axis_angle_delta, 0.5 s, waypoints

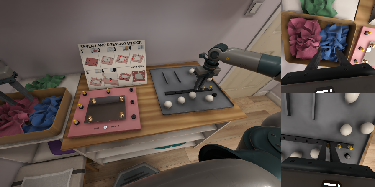R 487 -559 38, 1 0 -100, -20 -98 0, 13. L 611 411 156, 0 0 -100, 12 -99 0, 60. Base. Head -19 49. Camera 128 -26 572, 62 -21 -76, -33 -95 0

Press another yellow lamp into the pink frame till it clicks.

right position: -0.9 6.5 6.9; gripper: 0.0
left position: 0.0 0.0 0.0; rotation: -1.00 -0.07 -0.04 0.1
